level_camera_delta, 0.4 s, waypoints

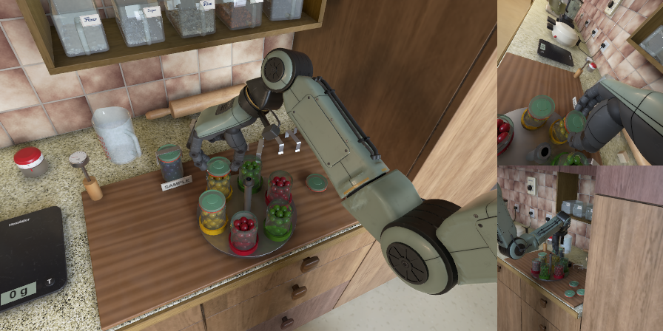R -47 519 498, 0 100 0, -99 0 16, 47, tips 19 22 148, 31 88 150, 8 87 150, -13 51 68. Base. Camera 654, 3 73 69, 100 -4 0

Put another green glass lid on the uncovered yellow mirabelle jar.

R499507499500500501485t501512498i499493499m500495498r500500500 B500500500
